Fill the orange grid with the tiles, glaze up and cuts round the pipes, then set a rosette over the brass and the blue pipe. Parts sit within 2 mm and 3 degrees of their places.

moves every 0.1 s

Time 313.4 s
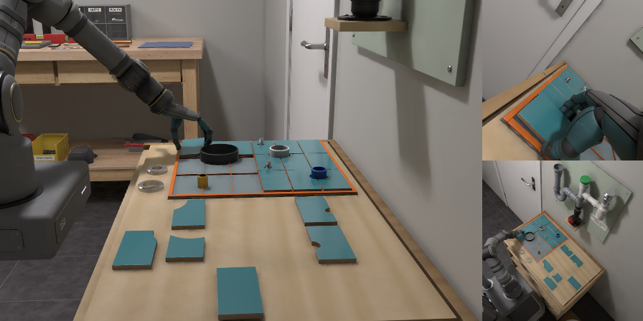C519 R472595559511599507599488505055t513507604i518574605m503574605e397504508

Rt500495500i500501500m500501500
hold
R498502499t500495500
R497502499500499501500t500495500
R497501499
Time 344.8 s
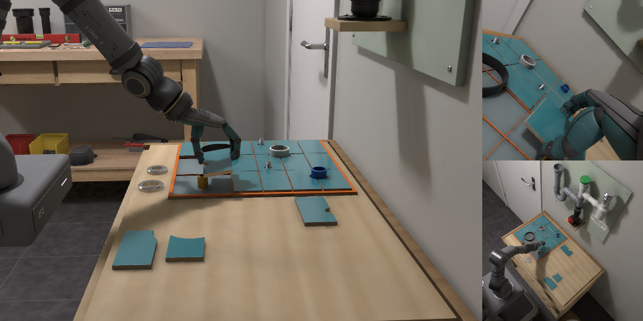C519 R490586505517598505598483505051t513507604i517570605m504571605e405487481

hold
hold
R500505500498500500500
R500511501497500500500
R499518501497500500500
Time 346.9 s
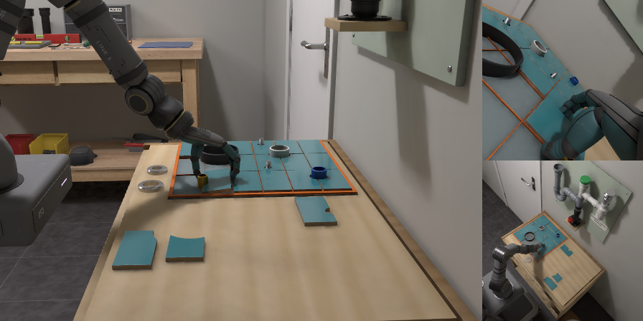C519 R489596505515599498599485506054t513506604i517573605m504573605e412491486

Rt500495500i500503500m500503500
Rt500494500
Rt500494500
Rt501494500
Rt501494500
hold
Rt501495500
R499502500
Rt500496499
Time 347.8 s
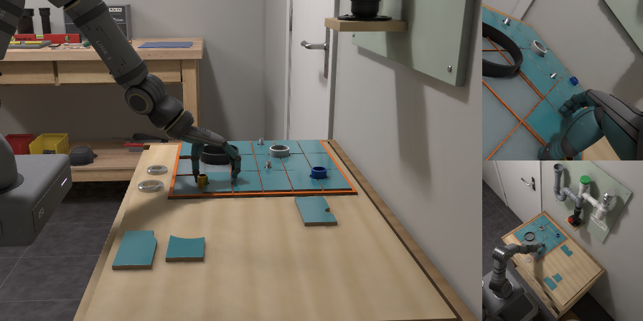C519 R489596505515599498599485506062t513502605i518576605m504576605e412491486

hold
hold
R499489500t499500500i500499500m500499500
R499477498t499502500i501500500
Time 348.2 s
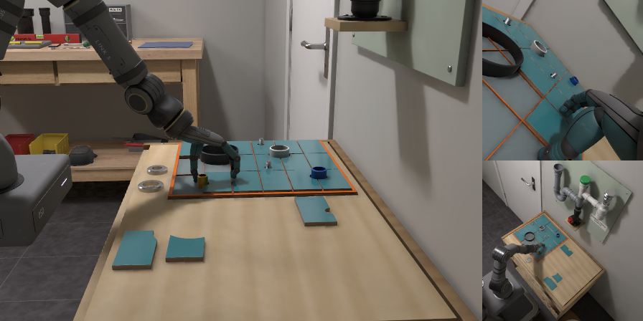C519 R489595505515599498599486506062t513500604i518575605m504576605e411491486

R499469488500500500500i501500500
R498470474500500501500t500502500i500501500
R496479456500501503500i499500500
R494487445501501503500
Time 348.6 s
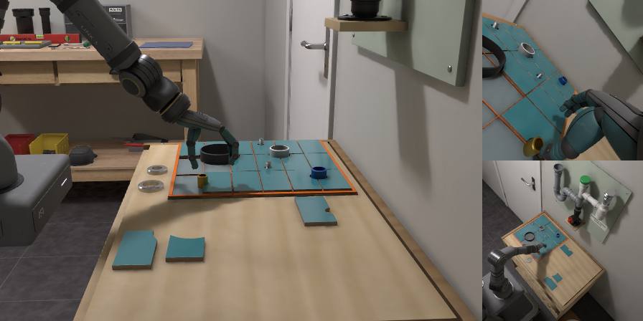C519 R488586496513599498599487506060t513503604i518576605m504575605e404487481

R494493445501501503500m500501500
R495497452
R496499460500500502500
R497501464500500502500
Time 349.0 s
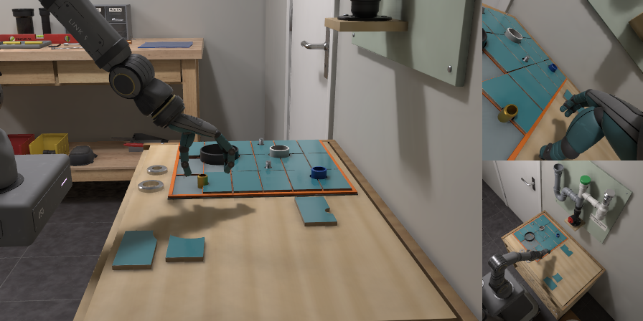C519 R487585481511599498599489505060t513503604i517576605m504576605e401485473

R497501465500500502500
R496501465500500502500
R496500465500500502500
R496500464501500502500
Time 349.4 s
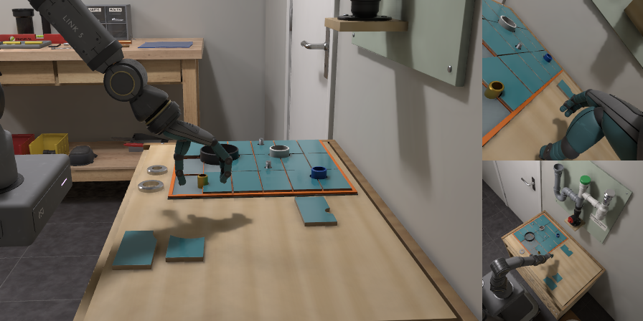C519 R485585470508600498599492505060t513503604i517576605m504576605e400485466

R496500459501500502500
R496499453501501502500
R496499446501501502500
R495502439501501503500
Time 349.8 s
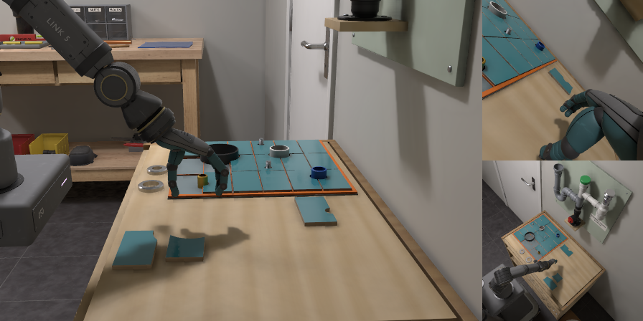C519 R484585455506600499600494505060t513503604i517576605m504576605e397487454

R494508437501501503500
R494515440500501503500
R494519450500500503500
R496519463500500503500
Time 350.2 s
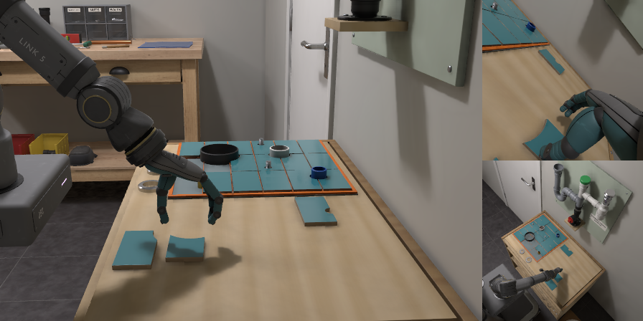C519 R482590436502600500600497505060t513503604i517576605m504576605e394494437

R497515475
hold
hold
hold
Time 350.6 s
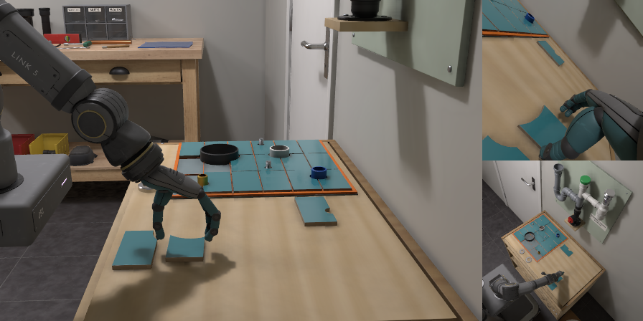C519 R481593431501600500600499504060t513503604i517576605m504576605e394497432

hold
R501507500500501500500
R502513499500502500500
R502516499
R502514500t500504500i500497500m500497500
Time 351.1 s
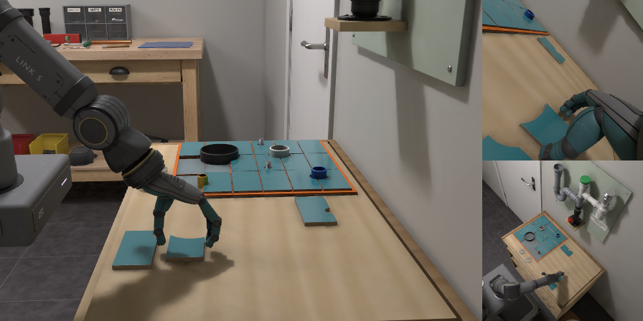C519 R482596431501600500600499503060t513503604i517576605m504576605e397498432

R501509500t500506500i500495500m500495500
R500506500t500506500i500495500m500495500
Rt500501500i500495500m500495500
Rt500504500i500498500m500499500
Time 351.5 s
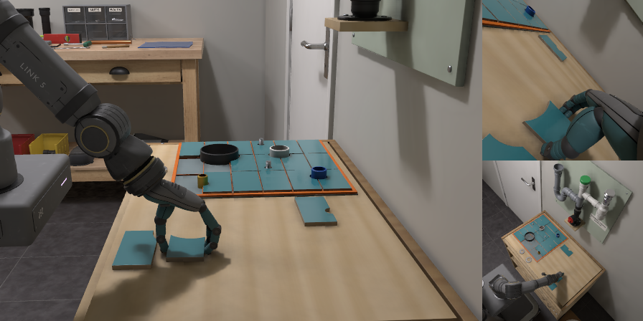C519 R482598431501600500600499503053t513506604i517571605m504572605e398498432

Rt500511500i500494500m500497500
Rt501518499i500491500m500496500
Rt501519498i500490499m500495499
Rt501519498i500489499m500494499
R501497500
R501490500
R501478506
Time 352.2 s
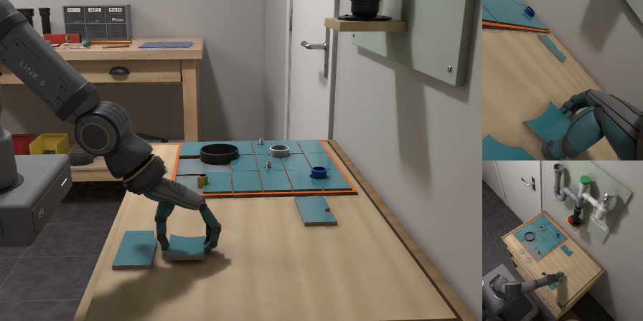C519 R482597431501600500600499503051t513508604i518571605m504572605e398498433

R502465517500500499500
R503463533500500498500
R504471549501500498500
R505483560501499497500
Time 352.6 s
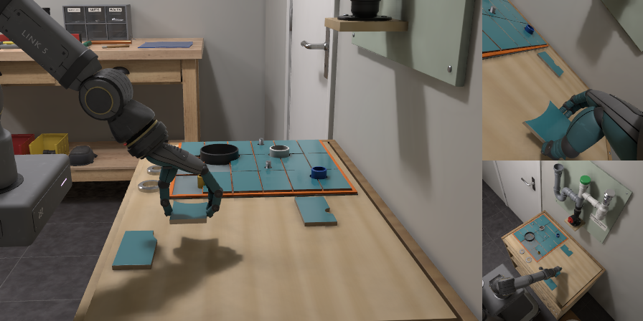C519 R483586442503600500600497502051t513508604i518571605m504572605e394492440

R506492565501499497500
R505498563501499497500
R505500559
R504500554502500498500
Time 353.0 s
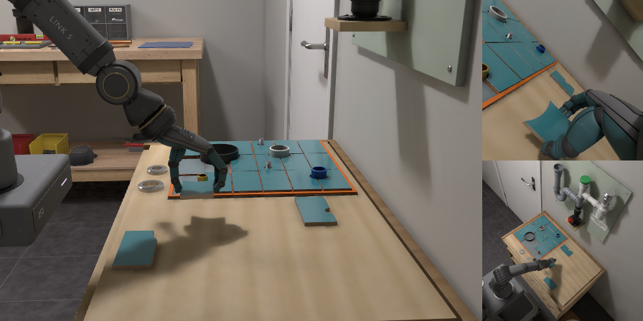C519 R484585463506600501600494503051t513508604i518571605m504572605e398487456

R504500548501500498500
R504499543501499497500
R505499540501499497500
R504499541
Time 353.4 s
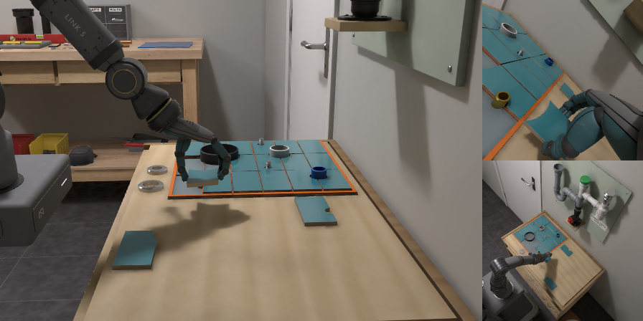C519 R485585477509600503600491504051t513508604i518571605m504572605e400485467

R504499543501499498500
R504499547500499498500e504501521
R504499552500500497500e506502521
R505500558501500497500e508503522
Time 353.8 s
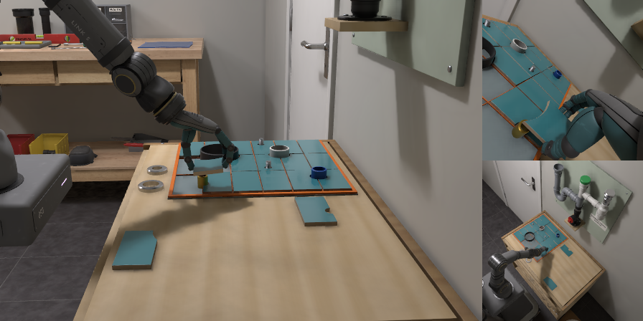C519 R487585492512599503599488504051t513508604i518571605m504572605e401485475

R505501564501500497500e510505524
R505502566501499497500e512507525
R504504562501499497500
R504505555501499497500
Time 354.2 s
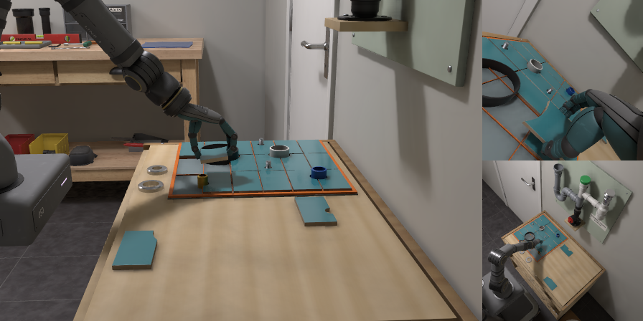C519 R488586513515599504599485505051t513508604i518571605m504572605e405487483

R503506544
R503505533501500498500
R502503520
R501501510501500499500
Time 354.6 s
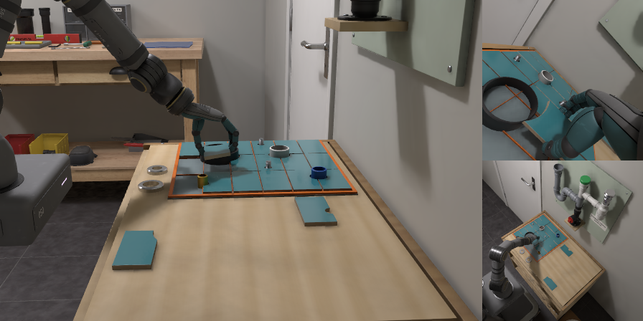C519 R489587524517598505598483505051t513508604i518571605m504572605e408490489

hold
hold
hold
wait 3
R501500498
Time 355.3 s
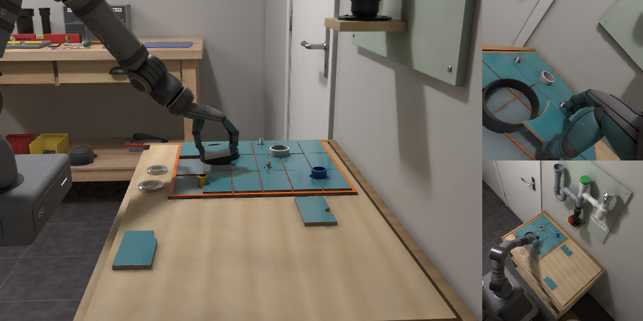C519 R489587525517598505598483505051t513508604i518571605m504572605e408490489

hold
hold
hold
R499502499501500500500
R499506500502499500500
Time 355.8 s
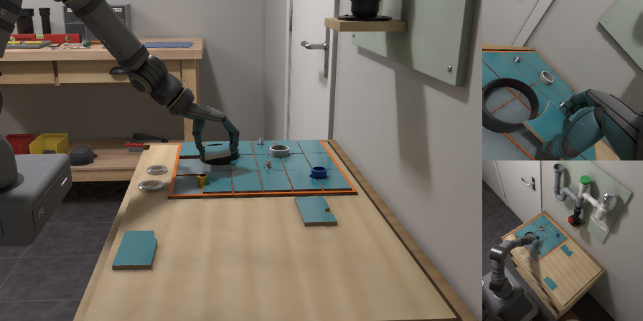C519 R489588524517598505598483505051t513508604i518571605m504572605e409490489

R499512500
R500517500
R500518500501500500500
R500516500
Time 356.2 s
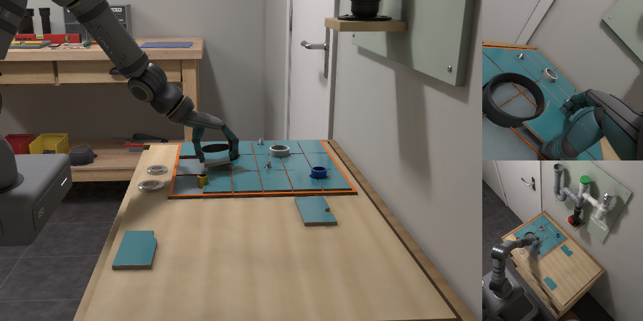C519 R489592525517598507598482505051t513508604i518571605m504572605e411492490

R500512500
R500508499
R500504498
R501502497
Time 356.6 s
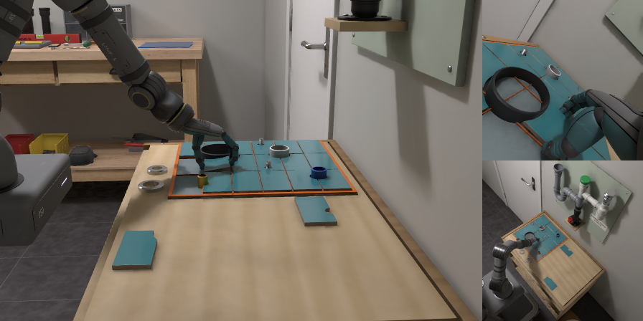C519 R489596525517598507598482505051t513508604i518571605m504572605e414493491

R501501498498500500500
R501502499495500501500
R499502500495500502500
R497502501t501514499i500492500m500496500
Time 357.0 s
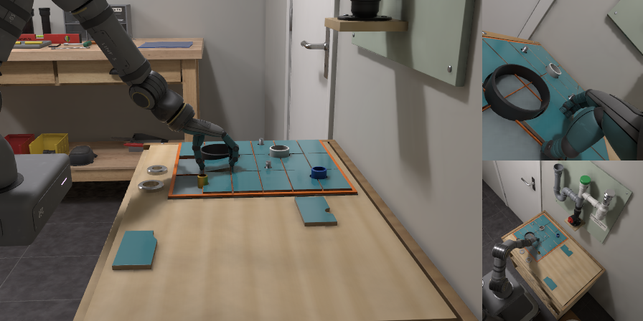C519 R488596524516599504598484506051t513508604i518571605m504572605e413493492

R498501500499500502500t500505500i500497500m500498500
Rt500499500i500501500m500501500
Rt500498500
Rt500497500i500501500m500501500
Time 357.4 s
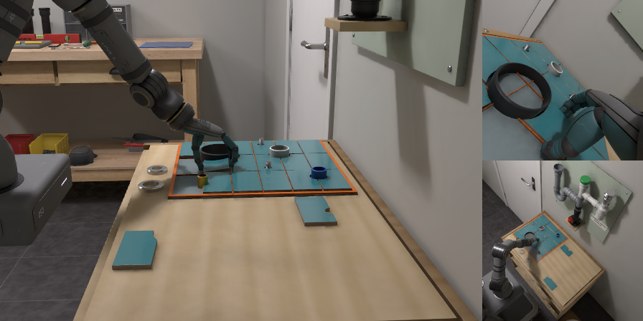C519 R488596524514599503599485506054t513507604i518573605m504574605e413493492

Rt500496500i500501500m500502500
Rt500495500i500503500m500503500
Rt500494500
Rt500494500i500501500m500501500
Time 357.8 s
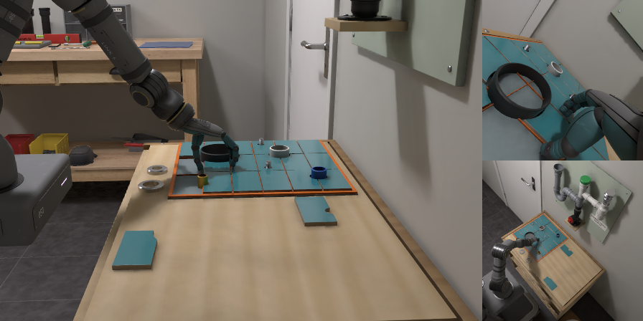C519 R488596524514599503599485506059t514504605i518576605m504576605e413493492

Rt500494500
hold
hold
Rt499496499
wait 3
R500488499m500499500
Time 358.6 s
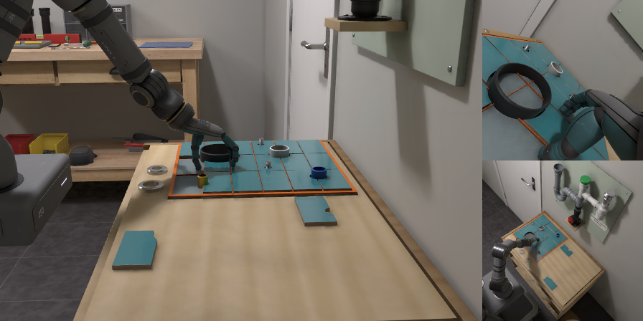C519 R488596524514599503599486506062t513502604i518576605m504576605e413493492

R501476498500499500500
R508468491500494500500t500500501
R516470482500487501500t500503501
R528478470500483502500
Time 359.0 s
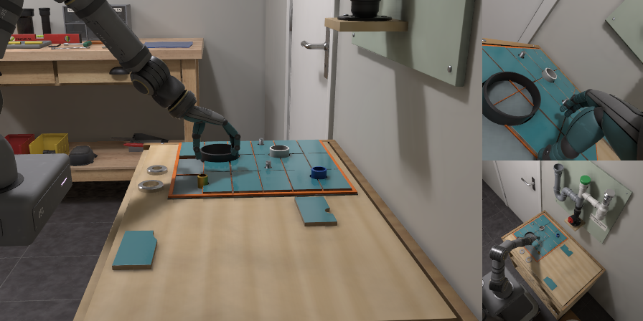C519 R490588522514599504598486511063t513500605i518576605m504576605e409490488

R537486460499482503500
R541493454499485503500
R543497451498487503500
R544498451499490503500
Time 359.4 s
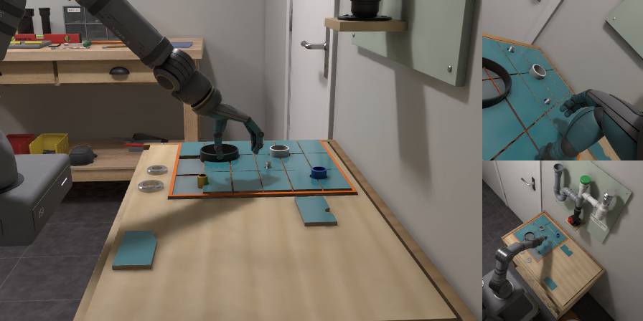C519 R502585509510599504595489529061t513502605i518576605m504576605e415491480

R544499452499493503500
R544500452499498503500
R544500452498501503500
R544503452498505503500
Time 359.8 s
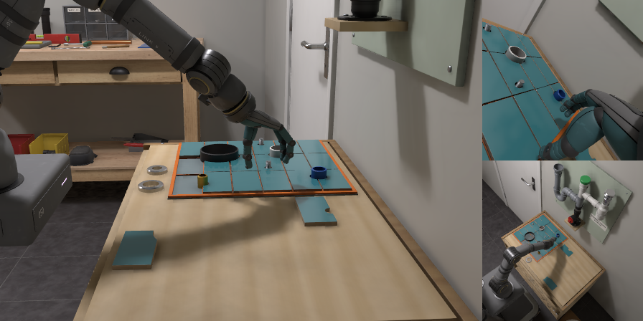C519 R517585494506600503594493534061t513502605i518576605m504576605e425497478

R543507453498509503500
R539514457499513503500
R534518462499515502500
R526518471499517502500
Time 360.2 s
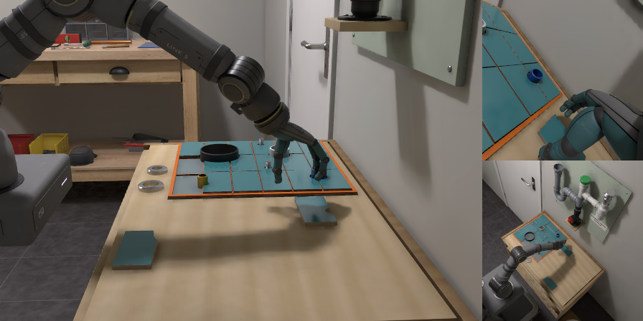C519 R530588479502600501597498523061t513502605i518576605m504576605e435507478

R519515479499518501500
R511509489499513500500
hold
hold
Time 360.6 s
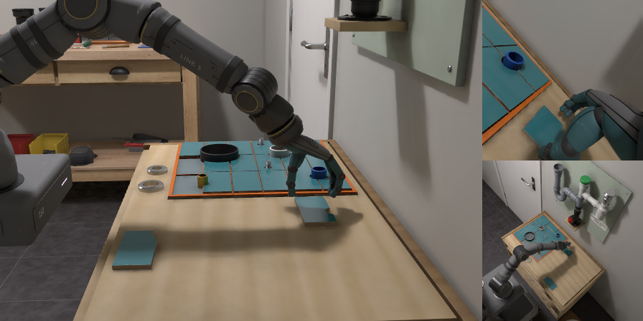C519 R535592474501600500600499507061t513502605i518576605m504576605e439513481

R500500499500501500500
hold
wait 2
R501506500
R501513500
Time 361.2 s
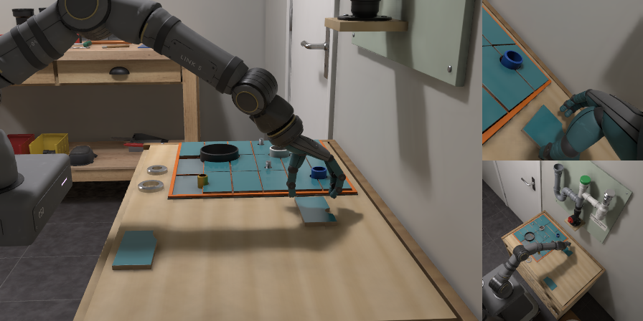C519 R535593474501600500600499507061t513502605i518576605m504576605e439513481

R501517500
R501515499t500501500i500497500m500497500
R500510499t500503500i500495500m500495500
R500505500t500503500i500495500m500495500
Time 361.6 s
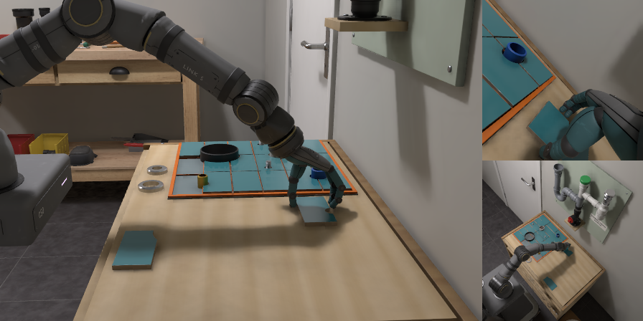C519 R536598474501600500600499507057t513503605i518573605m504573605e440516480

R500502500t500504500i500495500m500495500
Rt499500500i500495500m500495500
Rt500499500i500499500m500499500
Rt500506500i500497500m500499499
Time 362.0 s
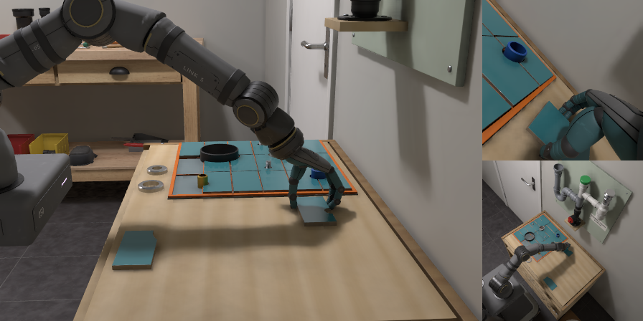C519 R536598474501600500600499507053t513504605i518569605m504570605e440516480

Rt501514499i500494499m500497499
Rt501519499i500490499m500495499
R500497500t501517499
R500489500t501518498i500489499m500493499
R495478503500500499500
R485465508501500498500
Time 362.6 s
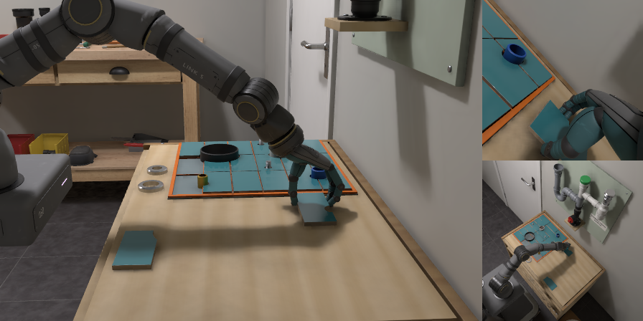C519 R535596474501600500600499507051t513506604i518569605m504570605e439514481

R472463515501500497500t501518499
R459469521501500497500
R450481527501500497500
R445491529502500497500
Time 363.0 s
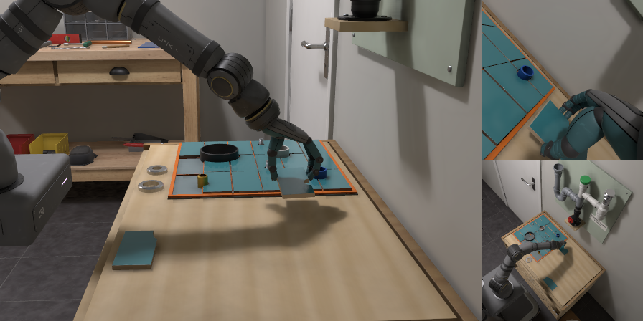C519 R524585480505600501600495506051t513506605i518569605m504570605e428501482

R443496530502500496500
R443499530502500496500
R444500530502500497500
R444500530502501497500
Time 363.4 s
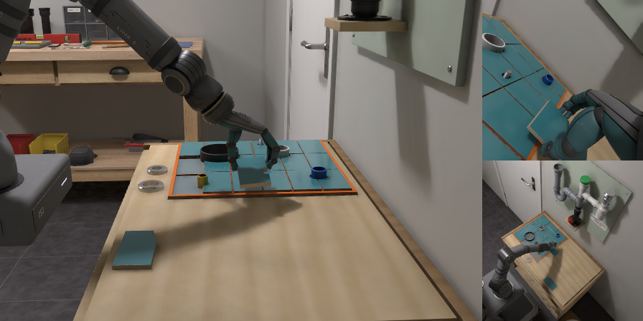C519 R506584490510599504599490506051t513506605i518569605m504570605e415491479

R444501530502500497500
R444501529502500496500
R447501527502500497500
R452501525501500497500
